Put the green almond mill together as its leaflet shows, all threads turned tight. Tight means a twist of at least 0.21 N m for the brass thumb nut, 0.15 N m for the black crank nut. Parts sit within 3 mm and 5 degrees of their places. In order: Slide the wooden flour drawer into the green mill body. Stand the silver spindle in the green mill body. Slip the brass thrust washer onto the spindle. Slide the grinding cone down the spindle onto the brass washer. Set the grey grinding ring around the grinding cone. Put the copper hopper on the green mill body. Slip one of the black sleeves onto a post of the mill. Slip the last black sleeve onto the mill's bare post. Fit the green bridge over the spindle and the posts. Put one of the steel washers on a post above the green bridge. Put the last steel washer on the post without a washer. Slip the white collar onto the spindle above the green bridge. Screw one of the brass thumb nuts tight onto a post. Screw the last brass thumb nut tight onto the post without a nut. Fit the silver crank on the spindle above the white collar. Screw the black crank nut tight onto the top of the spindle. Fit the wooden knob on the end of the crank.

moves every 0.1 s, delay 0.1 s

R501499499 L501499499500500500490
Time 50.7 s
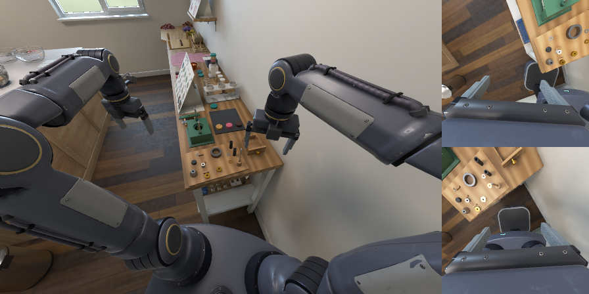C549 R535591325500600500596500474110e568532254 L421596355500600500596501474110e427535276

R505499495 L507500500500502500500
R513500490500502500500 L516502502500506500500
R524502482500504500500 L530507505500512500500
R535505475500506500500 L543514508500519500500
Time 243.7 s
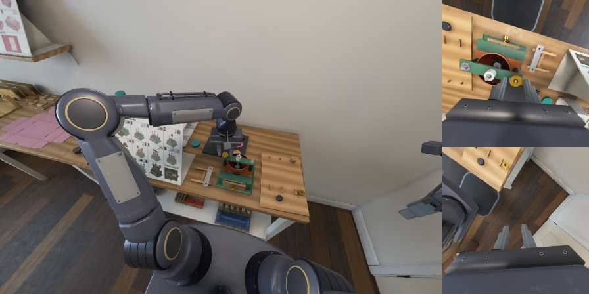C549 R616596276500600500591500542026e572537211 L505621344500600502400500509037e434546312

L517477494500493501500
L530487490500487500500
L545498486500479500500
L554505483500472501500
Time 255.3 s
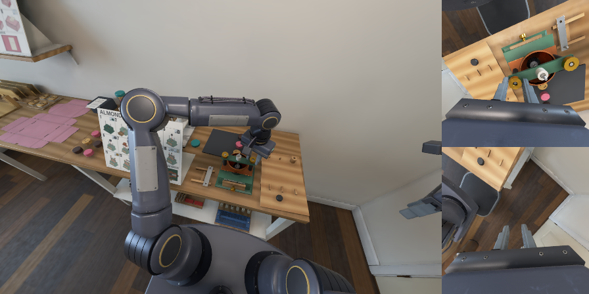C549 R616596276500600500591500542026e572537211 L533623336502600502425500566030e455554325

hold
L499499499500498500500
L499499499500486500500
L499500499500471500500
L499499499500456500500
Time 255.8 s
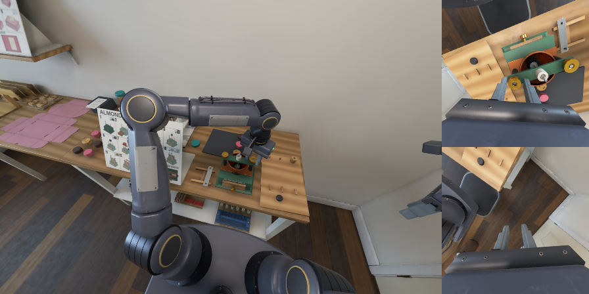C549 R616596276500600500591500542026e572537211 L532623336502600502420500560035e455553324

L499499499500446500500
L499499499500441500500
L499499499500441500500
L499499500500440500500
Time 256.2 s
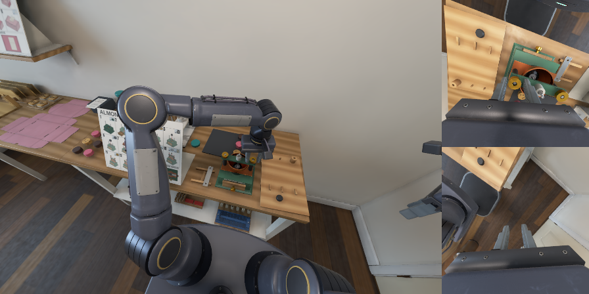C549 R616596276500600500591500542026e572537211 L532623336500600502400500493035e457549320

L499499500500440500500
L499499499501441500500
L500499499501441500500
L499499499500440500500
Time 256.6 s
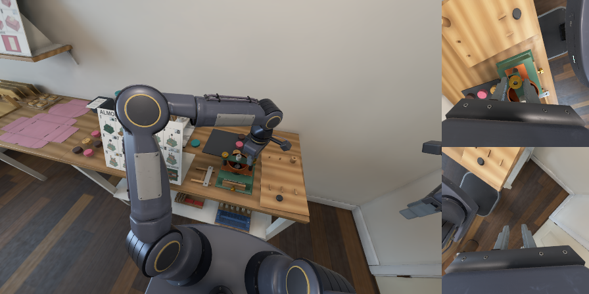C549 R616596276500600500591500542026e572537211 L532623336499600501440501420035e460545314

L499499500500440500500
L499499499500440500500
L499499499500441500500e505495492
L499499499500440500500
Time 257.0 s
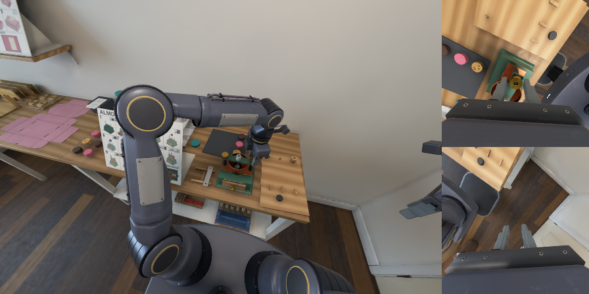C549 R616596276500600500591500542026e572537211 L532623336499600500522500402035e463542309

L499500499500440500500
L499500499500441500500
L499499499500441500500
L499499499500440500500
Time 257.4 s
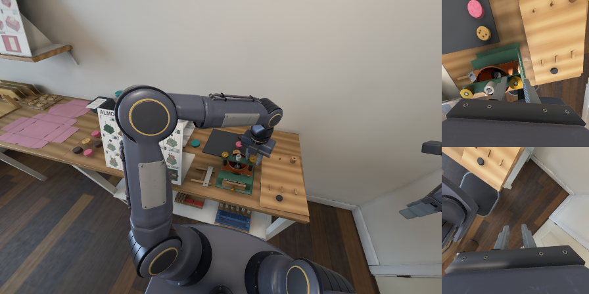C549 R616596276500600500591500542026e572537211 L532623336499600499582500443035e466540305

L498499499500441500500
L498499499501441500500
L499499499501440500500
L499499499500440499500
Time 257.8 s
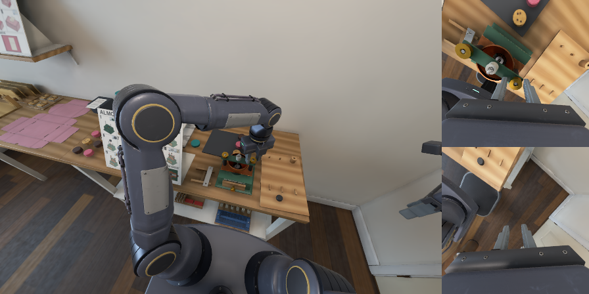C549 R616596276500600500591500542026e572537211 L532623336500600498597500525035e468538300

L499499499500442499500
L499499499500450500500
L499500499500461500465
L499500500500478500500
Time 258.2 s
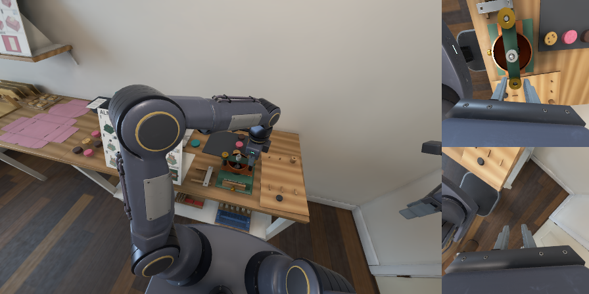C549 R616596276500600500591500542026e572537211 L532623336502600500546499589035e471536295

L499499499
L499499499501499500500
hold
hold
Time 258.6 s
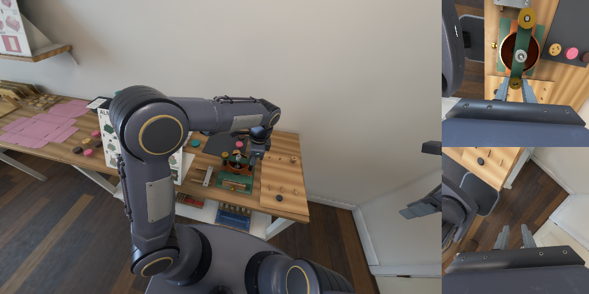C549 R616596276500600500591500542026e572537211 L532623336502600500520500598027e472536294

hold
hold
L499499500500514500500
L499499500500530500500
L499499500500545500500
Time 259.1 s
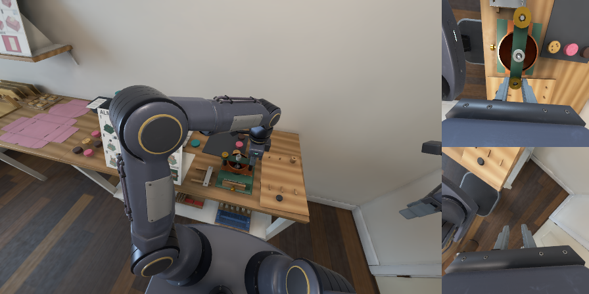C549 R616596276500600500591500542026e572537211 L532623336502600500532500595026e472536294

L499499500500555500500
L498499500500558500500
L498499499500559500500e490505515
L498499499500560500500
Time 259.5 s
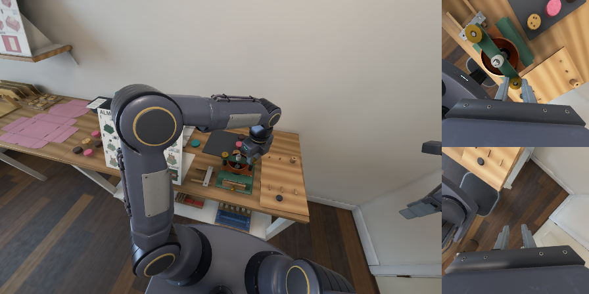C549 R616596276500600500591500542026e572537211 L532623336501600499589499545026e469537299

L498499499500559500500
L498499499500560500500
L498499499500560500500
L498500499500561500500
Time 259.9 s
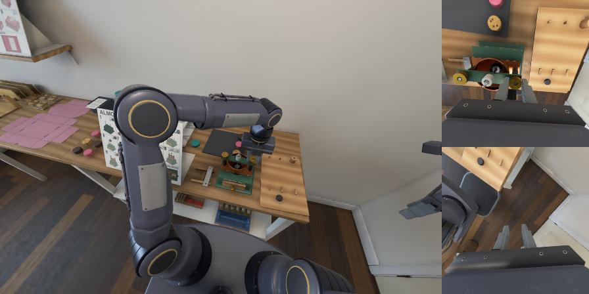C549 R616596276500600500591500542026e572537211 L532623336500600499596500473026e466540304

L498500499500559500500
L497500499500560500500
L497500500500559500500
L497500500500560500500
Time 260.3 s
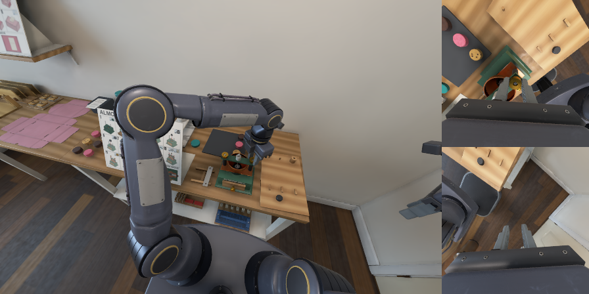C549 R616596276500600500591500542026e572537211 L532623336499600500533500406026e463542309

L497500500500560501500
L497500500500560501500
L497500500500559500500
L497500500500559500500
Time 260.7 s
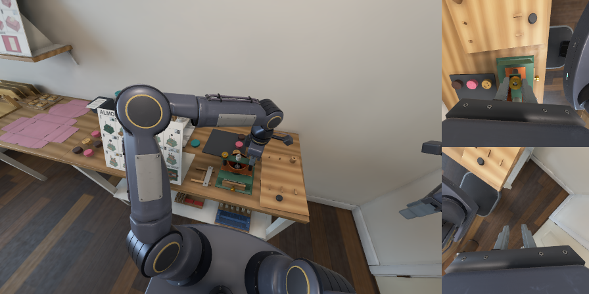C549 R616596276500600500591500542026e572537211 L533623336499600501449501414026e461545313

L497500500500558500500
L497500500500559500500e492511514
L497500500500560500500
L498500500500560500500
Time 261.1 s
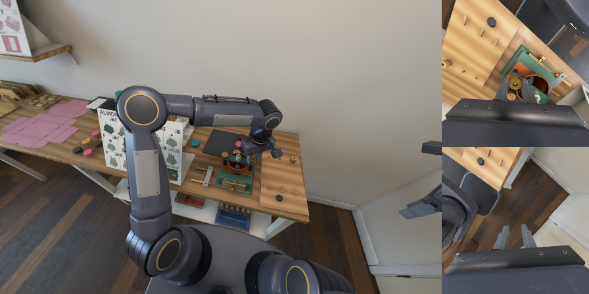C549 R616596276500600500591500542026e572536211 L532623336500600502402501481026e458548318

L498500500500558500500
L498500500500551500500
L498500500500539500510
L498500500500522500509
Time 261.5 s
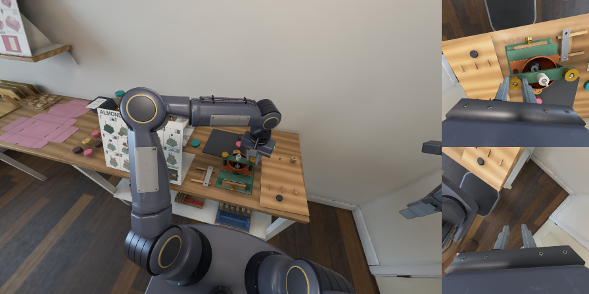C549 R616596276500600500591500542026e572537211 L533623336501600502417500555026e456552324

hold
hold
hold
hold
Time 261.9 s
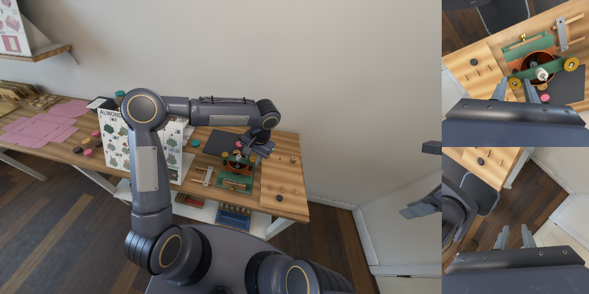C549 R616596276500600500591500542026e572537211 L532623336501600502425500566035e455554325

L499500498500497500500
L499500498500486500500
L499500499500471500500
L499499499501456500500
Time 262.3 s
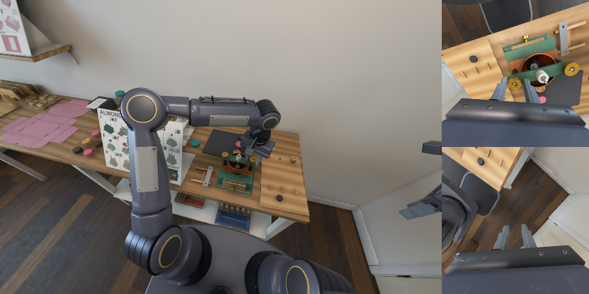C549 R616596276500600500591500542026e572537211 L532624336501600502416500554035e455553324

L499499499501447500500
L499499499500442500500e506491490
L499499500500441500500
L499499500500440500500
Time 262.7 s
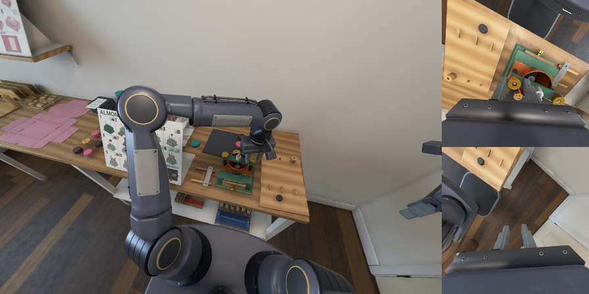C549 R616596276500600500591500542026e572537211 L532624336500600502402500481035e457549320

L500499499501441500500
L499499499501441500500
L499499499500441500500
L499499500500441499500
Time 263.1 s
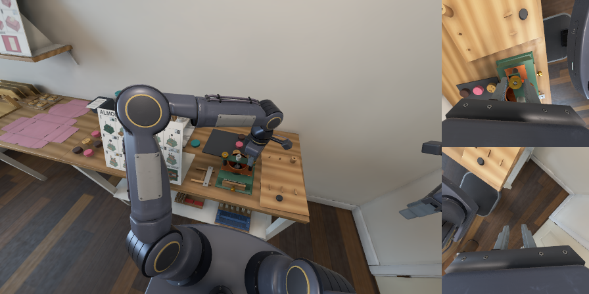C549 R616596276500600500591500542026e572537211 L532624336499600502450501413035e460545314

L499499500500440500500
L499499499500441500500
L499499498500441500500
L499499498500441500500
